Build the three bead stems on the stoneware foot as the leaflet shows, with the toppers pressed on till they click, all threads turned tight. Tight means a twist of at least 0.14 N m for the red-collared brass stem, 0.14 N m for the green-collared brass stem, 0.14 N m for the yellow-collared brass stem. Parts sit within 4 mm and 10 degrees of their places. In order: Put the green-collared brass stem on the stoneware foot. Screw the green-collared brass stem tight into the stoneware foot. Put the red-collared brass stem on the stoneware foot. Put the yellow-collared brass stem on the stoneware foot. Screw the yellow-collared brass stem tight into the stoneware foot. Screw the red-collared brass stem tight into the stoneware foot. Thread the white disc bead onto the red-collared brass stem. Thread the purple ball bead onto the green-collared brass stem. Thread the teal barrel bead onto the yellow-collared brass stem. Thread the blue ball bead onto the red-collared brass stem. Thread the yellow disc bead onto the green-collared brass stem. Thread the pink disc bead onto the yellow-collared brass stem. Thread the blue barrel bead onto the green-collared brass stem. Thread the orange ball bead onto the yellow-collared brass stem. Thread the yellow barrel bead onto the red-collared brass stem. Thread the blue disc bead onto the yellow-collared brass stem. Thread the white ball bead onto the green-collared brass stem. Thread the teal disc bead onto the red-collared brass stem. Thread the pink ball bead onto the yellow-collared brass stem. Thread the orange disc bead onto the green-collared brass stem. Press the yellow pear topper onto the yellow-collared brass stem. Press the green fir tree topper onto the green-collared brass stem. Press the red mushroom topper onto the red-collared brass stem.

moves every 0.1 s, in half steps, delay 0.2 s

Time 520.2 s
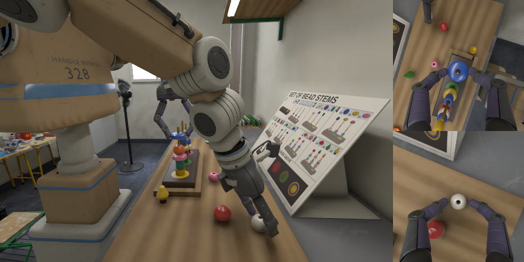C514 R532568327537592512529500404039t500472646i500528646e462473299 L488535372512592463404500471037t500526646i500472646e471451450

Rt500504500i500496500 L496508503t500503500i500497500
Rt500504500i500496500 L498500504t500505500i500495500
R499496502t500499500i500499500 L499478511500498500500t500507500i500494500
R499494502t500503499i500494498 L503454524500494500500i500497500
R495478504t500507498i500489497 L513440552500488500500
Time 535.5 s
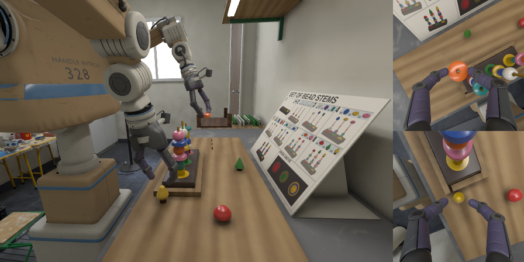C514 R478557350512597522588500452040t500471646i500528647e456463289 L507528418534592480450500414036t500526646i500473646e470440479

L446484431499504502500
L456492443
L466496457500502500500
L475498471498502499500
L483498484
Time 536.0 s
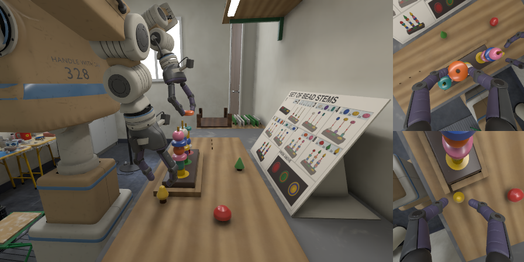C514 R478557350513597523588500452040t500471646i500528647e456463289 L492523397533592480446501416037t500526646i500473647e468436461

hold
L497498501
hold
hold
hold
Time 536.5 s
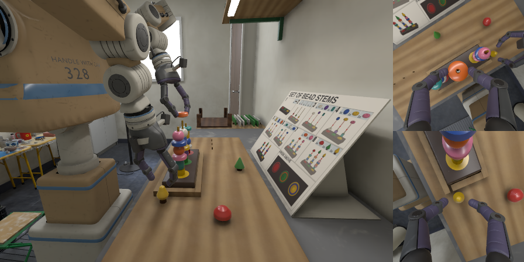C514 R479557350513597523588500452040t500471646i500528647e456463289 L489523393533592479445500416037t500526646i500473647e467436457

hold
R500496504 L497498505
L499498506
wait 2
R496498503
Lt500495499i500509498
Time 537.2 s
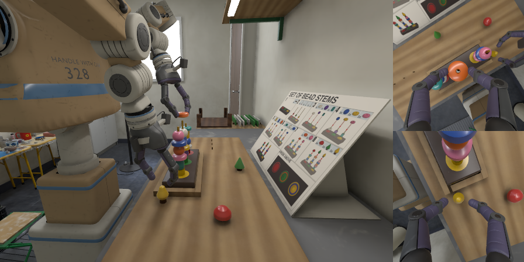C514 R479557350513597523588500452040t500471646i500528647e456463289 L489523393533592479445500416037t500526646i500473647e467436457

L497504501t500492498i500513497
R499500502500498500500 L497512501i500513496
R499512502 L496518503t500490497i500514496
R499526502 L496520503
R498532504 L496524503
R497532501t500506500i500495500 L499526502t500493498i500510497
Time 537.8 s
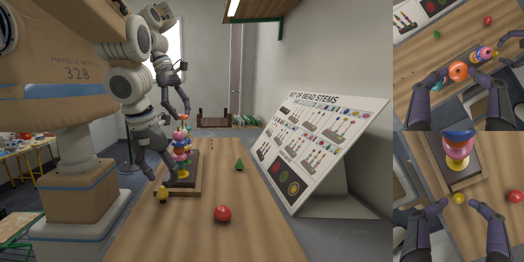C514 R479558350512597523588500453040t500471646i500528647e456464289 L489526393533592479445500416036t500526646i500474646e468438456

R497526501 L497522501t500498499i500504499
R499518502t500506500i500495500 L496516503t500501500i500499500
R497508501t500506500i500495500 L496508503t500503500i500497500
R497502501t500506500i500495500 L498504504t500505500i500495500
R496500503t500501500i500498500 L499500502t500507500i500493500
